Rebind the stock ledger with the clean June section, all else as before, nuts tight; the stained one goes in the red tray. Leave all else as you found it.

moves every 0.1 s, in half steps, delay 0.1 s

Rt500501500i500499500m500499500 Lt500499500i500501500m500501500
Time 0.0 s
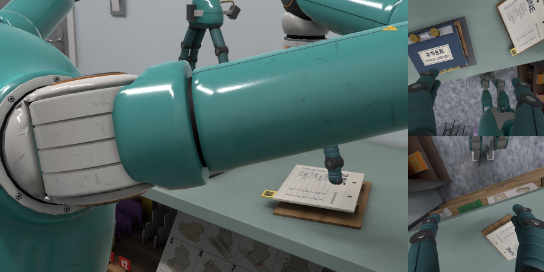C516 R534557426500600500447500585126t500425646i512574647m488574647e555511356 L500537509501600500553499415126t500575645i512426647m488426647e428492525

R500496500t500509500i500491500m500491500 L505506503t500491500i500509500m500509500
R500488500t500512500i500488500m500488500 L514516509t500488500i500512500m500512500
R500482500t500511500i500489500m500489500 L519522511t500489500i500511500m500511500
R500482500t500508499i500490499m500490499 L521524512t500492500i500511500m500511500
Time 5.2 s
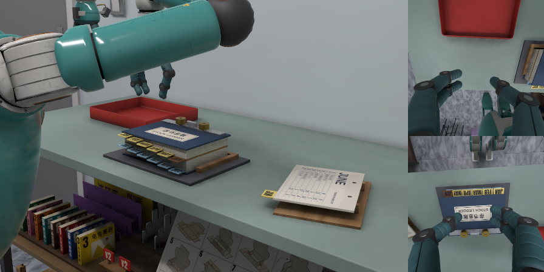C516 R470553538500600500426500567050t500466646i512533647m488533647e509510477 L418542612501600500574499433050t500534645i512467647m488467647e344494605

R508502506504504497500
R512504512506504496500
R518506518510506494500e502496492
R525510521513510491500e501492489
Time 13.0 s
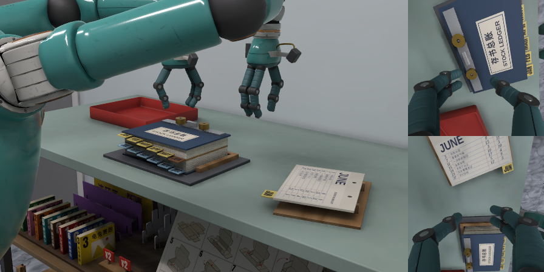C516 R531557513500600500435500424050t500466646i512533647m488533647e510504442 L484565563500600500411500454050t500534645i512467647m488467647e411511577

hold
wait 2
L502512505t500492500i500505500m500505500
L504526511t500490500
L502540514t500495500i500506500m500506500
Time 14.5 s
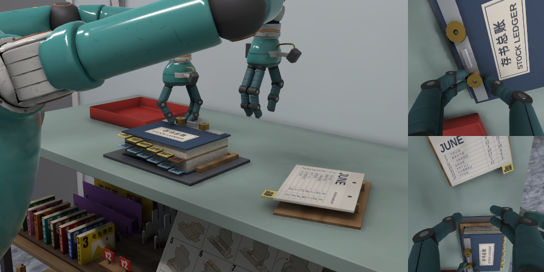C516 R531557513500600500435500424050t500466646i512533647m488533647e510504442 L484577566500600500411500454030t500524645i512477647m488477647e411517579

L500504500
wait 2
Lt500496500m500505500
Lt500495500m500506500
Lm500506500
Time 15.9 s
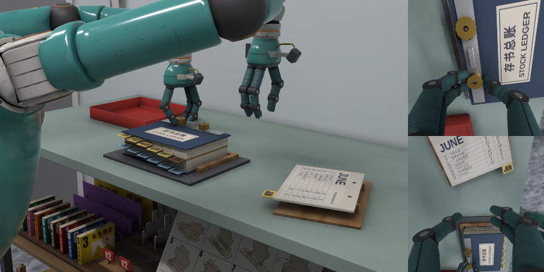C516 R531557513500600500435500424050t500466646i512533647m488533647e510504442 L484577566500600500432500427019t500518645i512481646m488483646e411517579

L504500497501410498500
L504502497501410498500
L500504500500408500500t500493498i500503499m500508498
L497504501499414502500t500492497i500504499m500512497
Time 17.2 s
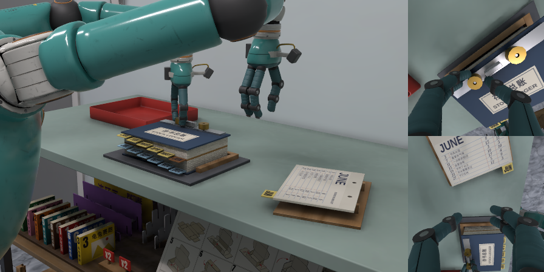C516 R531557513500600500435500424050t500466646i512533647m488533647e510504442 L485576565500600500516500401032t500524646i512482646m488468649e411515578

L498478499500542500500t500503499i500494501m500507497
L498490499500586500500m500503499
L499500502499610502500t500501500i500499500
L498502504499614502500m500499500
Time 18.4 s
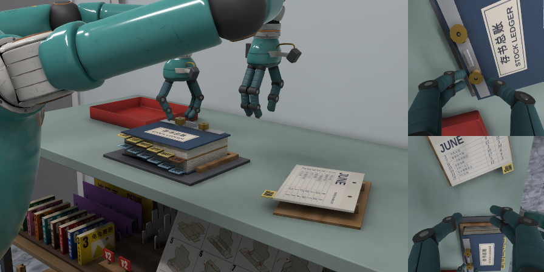C516 R531557513500600500435500424050t500466646i512533647m488533647e510504442 L485573566499600500411499454037t500527645i512474647m488474646e411516578

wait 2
L498512499t500498500i500502500m500501500
L496520500t500489497i500508498m500508498
L496518500t500497500i500502500m500502500
Lt500489497i500509498m500509498
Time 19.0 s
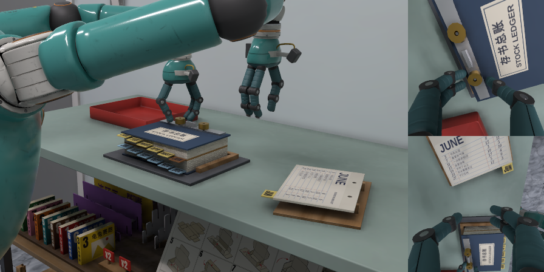C516 R531557513500600500435500424050t500466646i512533647m488533647e510504442 L484576566499600500411499454027t500522644i512478646m488477646e411517579

Lt500503501i500499501m500499501
hold
Lt500506502i500498501
hold
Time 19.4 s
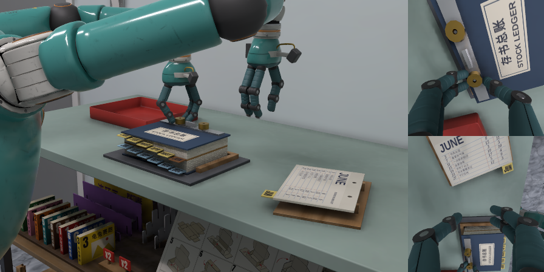C516 R531557513500600500435500424050t500466646i512533647m488533647e510504442 L484576566499600500411500454027t500523645i512478646m488478646e411517579

Lt500496500i500505500m500504500
Lt500495500
Lt500495500i500506500m500504500
Lt500495500i500501499m500504500
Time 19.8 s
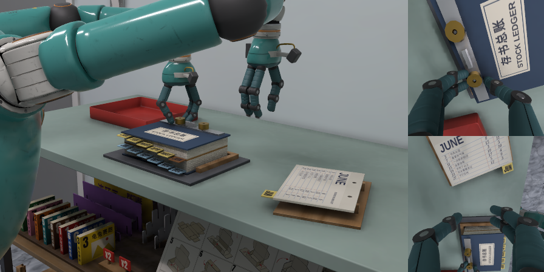C516 R531557513500600500435500424050t500466646i512533647m488533647e510504442 L484576566500600500411500454023t500520645i512479647m488481646e411517579

Lt500495500i500500499m500504500
Lt500501500m500504500
Lt500499500i500502500m500499500
Lt500487495i500512497m500509497
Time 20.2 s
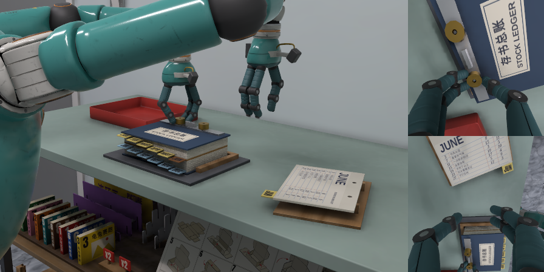C516 R531557513500600500435500424050t500466646i512533647m488533647e510504442 L484576566500600500411500454020t500518646i512479647m488483647e411517579

Lt500475488i500521492m500518492
Lt500471484i500525489m500522490
L500500500501480498500t500470482i500528487m500522489
L501498498501446498500t500469482i500529487m500523490e498490499
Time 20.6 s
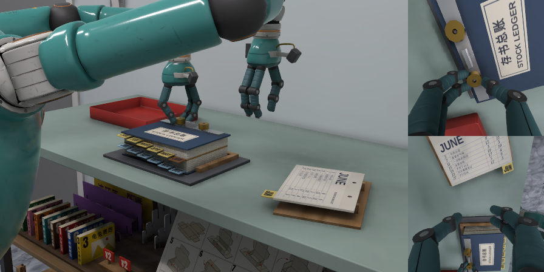C516 R531557513500600500435500424050t500466646i512533647m488533647e510504442 L484576566500600500414500449015t500515645i512480647m488486645e410517580

L503498499500420500500t500470482m500523489
L503498499500412500500i500526488
L506498496499410497500i500527488m500515493
L508498497501408498500m500512494
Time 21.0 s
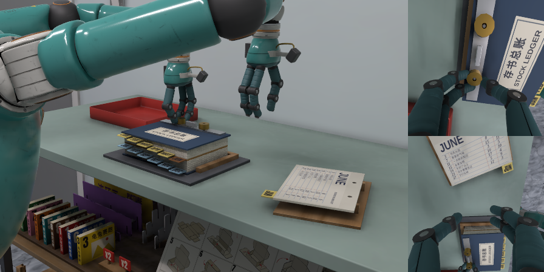C516 R531557513500600500435500424050t500466646i512533647m488533647e510504442 L483577565500600500458500409010t500514644i512481646m488493643e410516579

L509498500501408498500
L508498502500408500500
L505498503500428500500i500528487m500511495
L505498504501464498500
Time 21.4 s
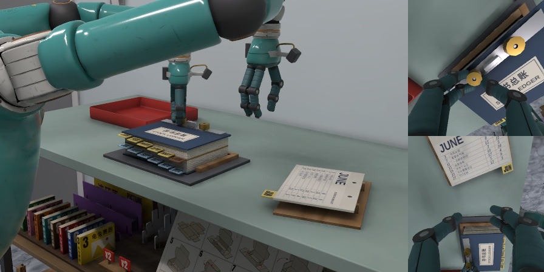C516 R531557513500600500435500424050t500466646i512533647m488533647e510504442 L484576564500600500518500402011t500514644i512480647m488493643e411515578

L504498506501488498500i500527488m500515492
hold
L505498507
hold
hold
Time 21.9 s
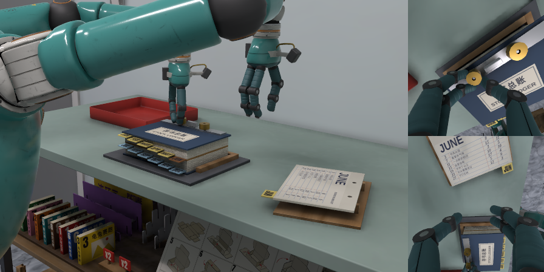C516 R531557513500600500435500424050t500466646i512533647m488533647e510504442 L484576564500600500520500402011t500514644i512479647m488494643e411515578

L505496507500496500500t500474485i500525489m500511494
L505492507500500500500t500488494i500514495m500499499
L504480506t500506500i500500499m500485503
L504470506501506498500t500513502i500495500m500481504
L502472505501546498500t500514501i500494500m500480503
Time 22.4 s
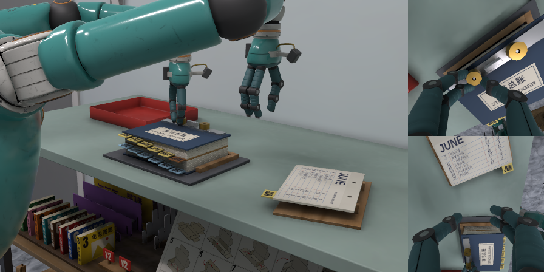C516 R531557513500600500435500424050t500466646i512533647m488533647e510504442 L484575565500600499518500402017t500517644i512479646m488487644e411514578

L499492502500590500500t500509501m500488501
L497500501499612502500t500503500m500496500e499502502
L497500501499616502500i500499500m500501500
L499500502500616500500t500499500
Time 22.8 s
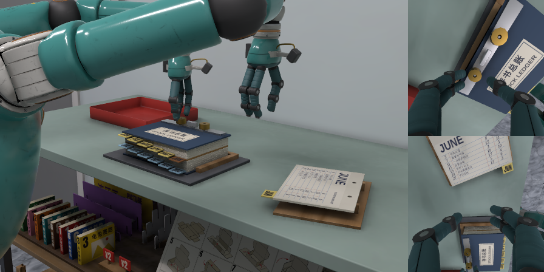C516 R531558513500600500435500424050t500466646i512533647m488533647e510504442 L484572565500600500455500411038t500528645i512474647m488472647e410514579

L499500502500608500500
L500500500500570500500
hold
L500500500500504500500
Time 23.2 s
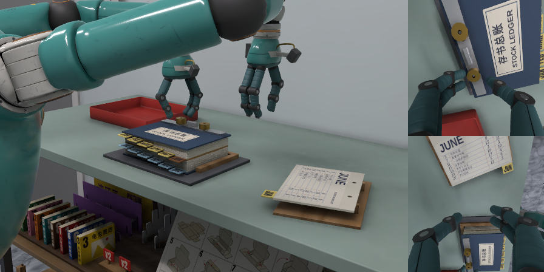C516 R531557513500600500435500424050t500466646i512533647m488533647e510504442 L484572566500600500411500454036t500527645i512474647m488474647e410515579

hold
hold
L502508501t500497500i500502500m500502500
L503518499t500489497i500508498m500508498
L503522499t500496499i500503499m500503499
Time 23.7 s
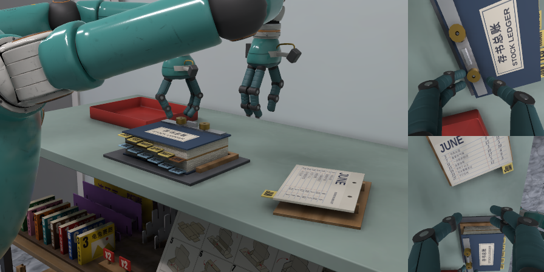C516 R531557513500600500435500424050t500466646i512533647m488533647e510504442 L484573566500600500411500454034t500526645i512475646m488475647e411516579

L504518500t500488497i500510498m500510498
Lt500504502i500499501m500498501
hold
Lt500507502i500496502
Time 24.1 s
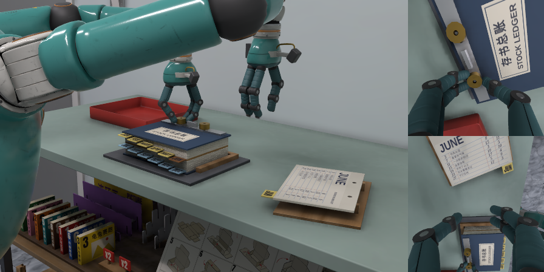C516 R531557513500600500435500424050t500466646i512533647m488533647e510504442 L485576566500600500411500454023t500520645i512480646m488480646e411517579

Lt500503501i500497501
Lt500495500i500503501m500504501
L500502500i500504500m500504500
Lt500494500i500505500m500505500
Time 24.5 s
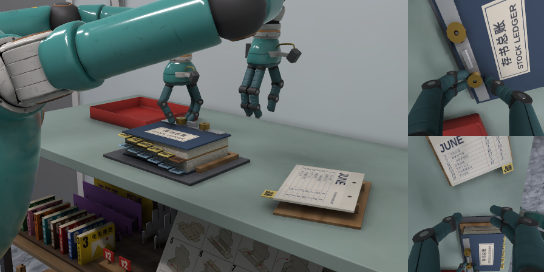C516 R531557513500600500435500424050t500466646i512533647m488533647e510504442 L485576566501600500411500454026t500522646i512479647m488479647e411517579

Lt500494500i500505500m500506500
Lt500499500i500505500
Lt500493497i500504498m500504498
Lt500480491i500514494m500514494
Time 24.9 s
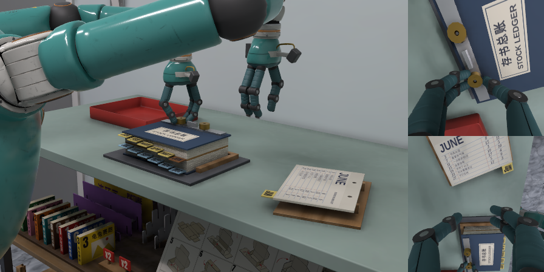C516 R531557513500600500435500424050t500466646i512533647m488533647e510504442 L485576566501600500411501454019t500519646i512483647m488482647e411517579

Lt500469483i500522490m500523489
L500500500500494500500t500467480i500525488m500525488
L500500500500464500500t500468481
L502500501500430500500
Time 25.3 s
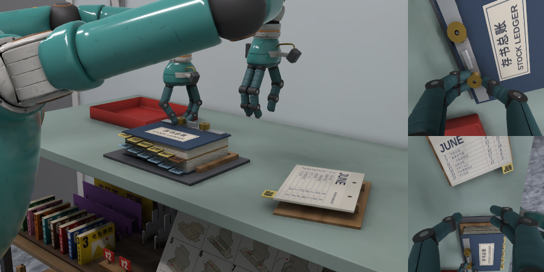C516 R531557513500600500435500424050t500466646i512533647m488533647e510504442 L485576565501600500417500445015t500516645i512484645m488484646e411517579

L502500501500414500500t500469482
L502500501500410500500
L502500501500410500500
L502500501502408501500i500524489m500527487
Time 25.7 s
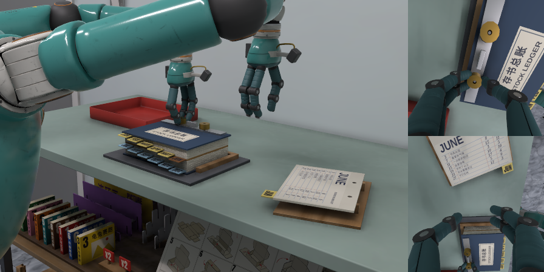C516 R531557513500600500435500424050t500466646i512533647m488533647e510504442 L485576565501600500466500406016t500516645i512486645m488480647e411516578

L499500502500408500500i500522490m500531485e502490496
L496500503499414502500i500519491m500534483
L489500504498444504500i500505499m500538481
L488500503498474504500i500503499m500536485
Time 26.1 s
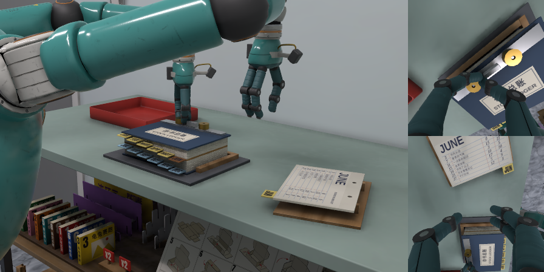C516 R531558513500600500435500424050t500466646i512533647m488533647e510504442 L487576565501600501517500401008t500512643i512503638m488471649e412515577

hold
hold
L486498502498494504500t500486493i500501499m500521494
L481494502498498504500t500501500i500499500m500501500
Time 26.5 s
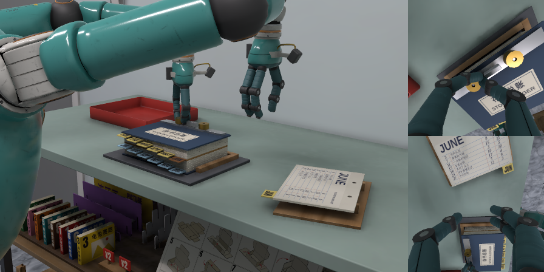C516 R531558513500600500435500424050t500466646i512533647m488533647e510504442 L487576565502600501517501401008t500512643i512504638m488471650e412515577

L481482502t500502500i500498501m500498500
L484474501496502505500t500502500i500496501m500497500
L486476502498538504500t500501499i500494501m500497499
L495492502499576502500t500502499i500495501
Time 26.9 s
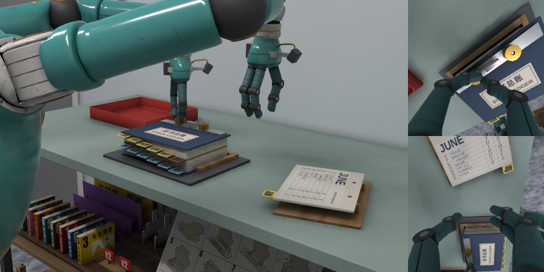C516 R530557513500600500435500424050t500466646i512533647m488533647e510504442 L484572565500600500506500400014t500516644i512501639m488468649e410513578

L500502500499596502500t500505501i500486505m500504499
L501502498499600502500t500505501i500483506m500509498
L498498499500600500500t500504501i500484505m500509498
L497500501500594500500t500503501i500489504m500507499
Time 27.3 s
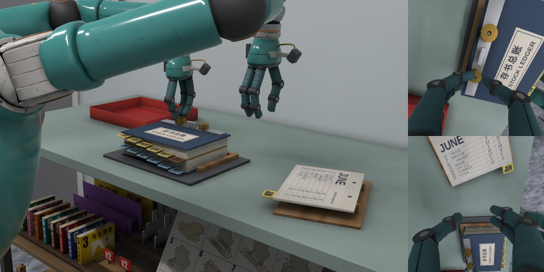C516 R531557513500600500435500424050t500466646i512533647m488533647e510504442 L484572565500600500438500421024t500521645i512485644m488474648e410514579

L499500502499560502500m500504499
L502500501499522502500
Li500498500
hold
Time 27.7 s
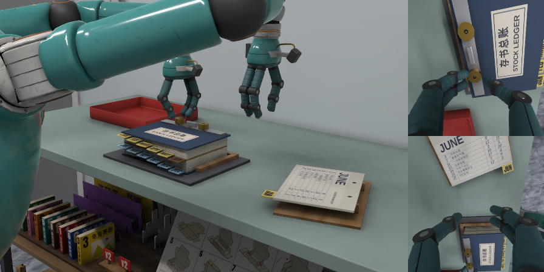C516 R531557513500600500435500424050t500466646i512533647m488533647e510504442 L484572565500600500420500440027t500523645i512479646m488478647e411515579

L498500499500506500500t500496500i500504500m500504500
L498500499500542500500t500495500m500505500
L499502502500578500500m500505500
L499502502500596500500t500499500i500501500m500501500
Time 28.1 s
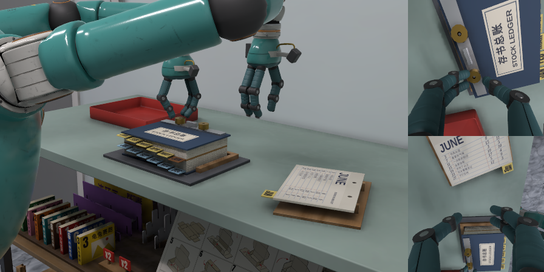C516 R531557513500600500435500424050t500466646i512533647m488533647e510504442 L484572565500600500406500466019t500518645i512482646m488482647e410516579

L499502502497594501500t500496499i500503499m500504499
L501510503500560500500t500498500i500502500m500503500
L502522501500514500500t500496499i500502499m500503499
L501518498500456500500t500493497i500506498m500505498
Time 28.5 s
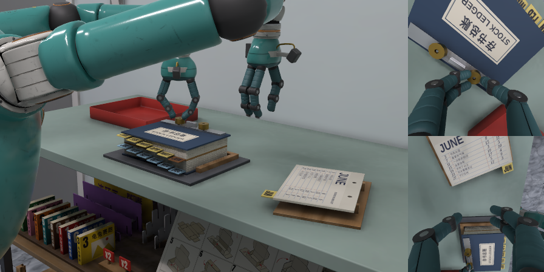C516 R531557513500600500435500424050t500466646i512533647m488533647e510504442 L484573566501600500400501508014t500516645i512485645m488485646e410517580

L498516499499410502500i500504499e501496498
L498514499499388502500t500497499i500501501m500501500
L498514499501382503500i500502501m500502500
L498514499501380503500i500501501m500501500
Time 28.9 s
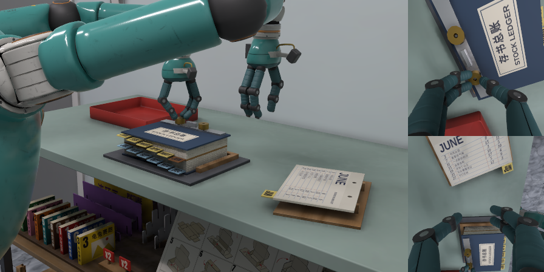C516 R531557513500600500435500424050t500466646i512533647m488533647e510504442 L484574565501600500420501440012t500515644i512485645m488486645e410515579

L498514499500380500500
L498514499500382500500
L498514499499382502500
L500514500499382502500
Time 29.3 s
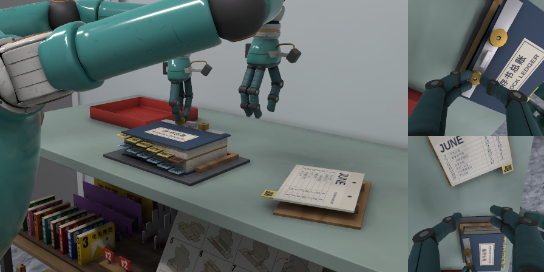C516 R531557513500600500435500424050t500466646i512533647m488533647e510504442 L485574565501600500492500400012t500515644i512485645m488486645e410514579

L500514500499382502500
L500514500499382502500
L499514502499380502500
L499514502499380502500e500494496
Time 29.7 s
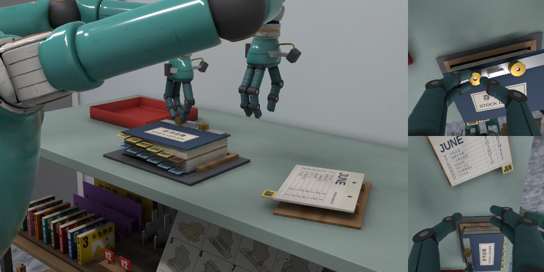C516 R531557513500600500435500424050t500466646i512533647m488533647e510504442 L485574565501600500570500429012t500515644i512486645m488486645e411513578

L499514502500382500500e500488496
L499514502500382500500
L499514502500382500500
L499514502499382502500
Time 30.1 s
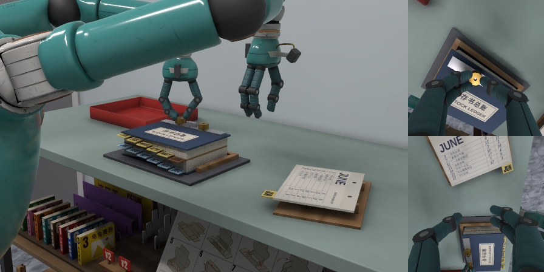C516 R531557513500600500435500424050t500466646i512533647m488533647e510504442 L485574565501600500600499506012t500515644i512486645m488486645e411510577

L499514502500382500500
L498514504500380500500
L496514503500380500500
L496514503500382500500
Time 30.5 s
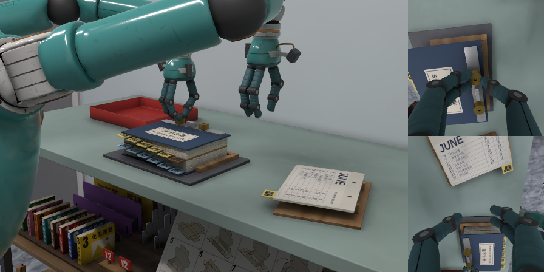C516 R531557513500600500435500424050t500466646i512533647m488533647e510504442 L485574566501600500561500579012t500515644i512486645m488486645e411508576

L496514503500382500500
L496514503500380500500
L496514503500380500500
L497514501500382500500
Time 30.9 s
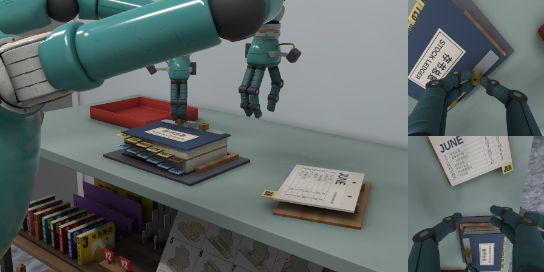C516 R531557513500600500435500424050t500466646i512533647m488533647e510504442 L484573566501600500481500598012t500515644i512486645m488486645e410505575

L496514500499382502500e505488489
L496514500501382503500e500484487
L496514500501390503500e502486487
L497514501502428501500
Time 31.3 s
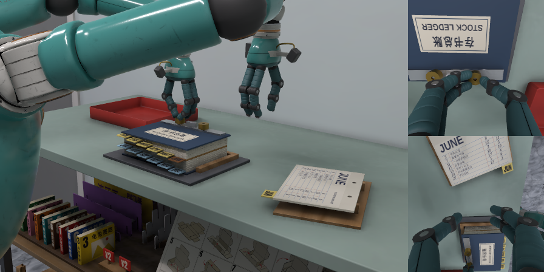C516 R531557513500600500435500424050t500466646i512533647m488533647e510504442 L484573565501600500415501552012t500515644i512485645m488486645e411501573

hold
hold
L497514501499498502500
L497512501t500498499
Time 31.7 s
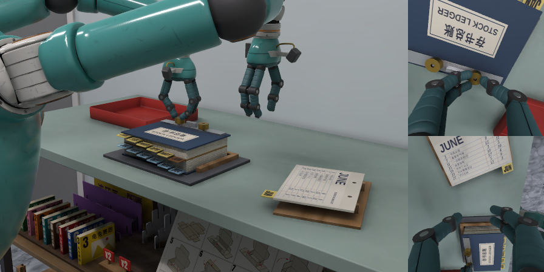C516 R531557513500600500435500424050t500466646i512533647m488533647e510504442 L484573565501600500409501542012t500515644i512485645m488486645e411501572

L497502501t500499500i500500501m500500501
L499492502501508503500t500502501i500498502m500498501
L499490502501546503500t500504501i500497501m500497501
L501494503500588500500
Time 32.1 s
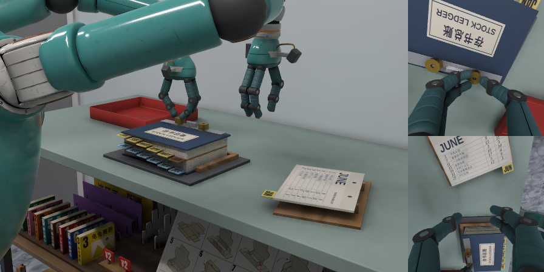C516 R531557513500600500435500424050t500466646i512533647m488533647e510504442 L484572566500600500416500554015t500516645i512484646m488484646e411501572

L501500503500608500500
L502502501499614502500
L503500499499614502500
L503502499499614502500
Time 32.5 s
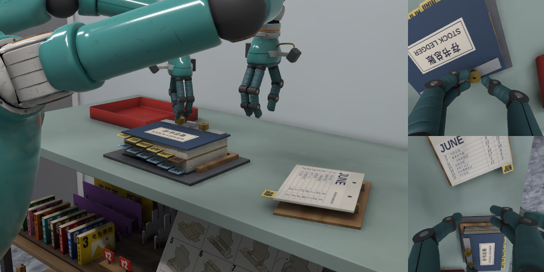C516 R531557513500600500435500424050t500466646i512533647m488533647e510504442 L484572566500600500482500598019t500519645i512482646m488483647e411504574

L502502501500614500500
L501502498500614500500
L501500498500614500500
L503500499499614502500
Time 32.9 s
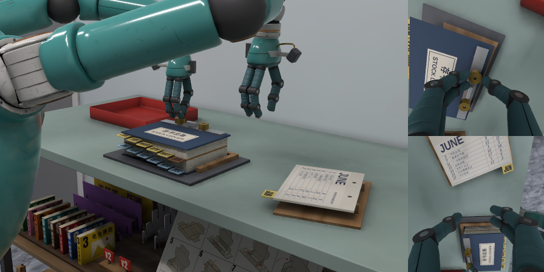C516 R531557513500600500435500424050t500466646i512533647m488533647e510504442 L485572566500600500561500579019t500519645i512482646m488483647e411507576

L501500498499614502500
L501502498500614500500
L501500498500614500500
L499502497499612502500
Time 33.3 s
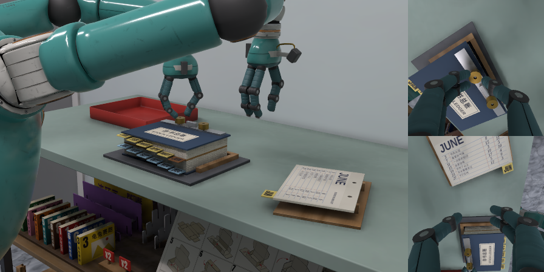C516 R531557513500600500435500424050t500466646i512533647m488533647e510504442 L485572566500600500600500508019t500519645i512482646m488483647e411510577

L499502497499612502500e500504500
L499500497499614502500
L501500498498614499500
L498504499497614501500
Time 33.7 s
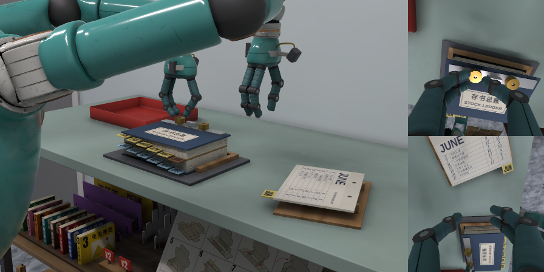C516 R531557513500600500435500424050t500466646i512533647m488533647e510504442 L485572565500600500573500431019t500519645i512482646m488483647e411511577

L497500501500614500500
L498500499500614500500
L498500499499614502500
L498500499499614502500
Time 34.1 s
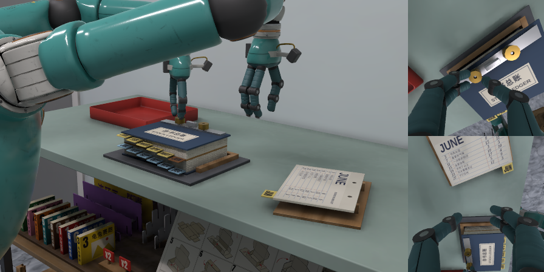C516 R531557513500600500435500424050t500466646i512533647m488533647e510504442 L484572565500600500498500400019t500519645i512482646m488483647e411513578

L499500502500614500500
L499500502500614500500
L497500501499614502500
L497502501499614502500
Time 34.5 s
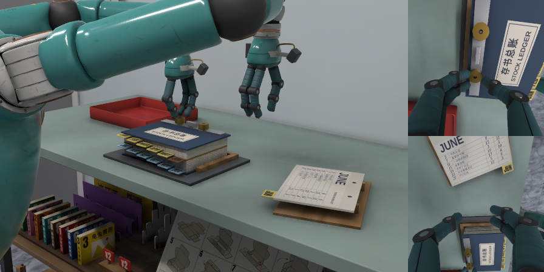C516 R531557513500600500435500424050t500466646i512533647m488533647e510504442 L484572565500600500424500435019t500519645i512482646m488483647e411515579

L499502502497614501500
L500500500497606501500
L500500500500566500500
L500500500500526500500
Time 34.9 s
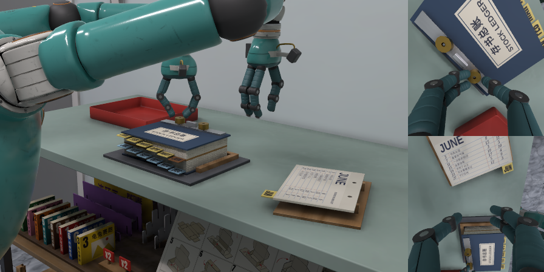C516 R531557513500600500435500424050t500466646i512533647m488533647e510504442 L484572565500600500400500499019t500519645i512482646m488483647e410516579

hold
hold
L500512500t500497500i500503500m500502500
L500522500500492500500t500497499i500502499m500503499
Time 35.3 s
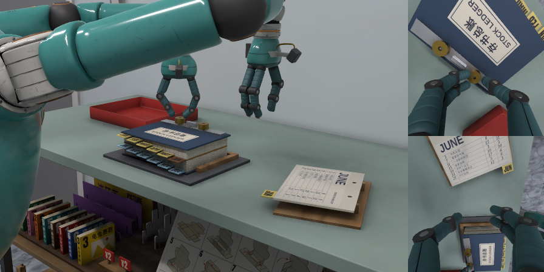C516 R531557513500600500435500424050t500466646i512533647m488533647e510504442 L484573566500600500400500501018t500518645i512482646m488483647e410517579

L500518500500452500500t500498500i500503500m500502500
L499510497502410501500t500497499m500503499
L499508497502388501500t500496499i500502500m500504499e499492497
L500508500500382500500e501490498
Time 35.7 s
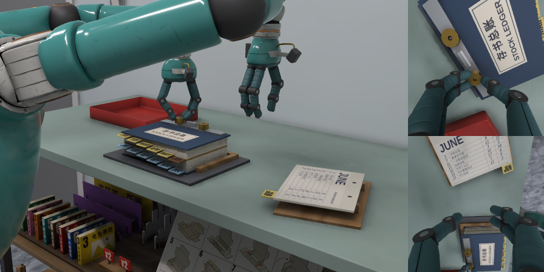C516 R531557513500600500435500424050t500466646i512533647m488533647e510504442 L484574565500600500414500450016t500517645i512484646m488484646e411516579

L500508500500382500500
L500508500500382500500
L500508500500382500500
L500508500500382500500
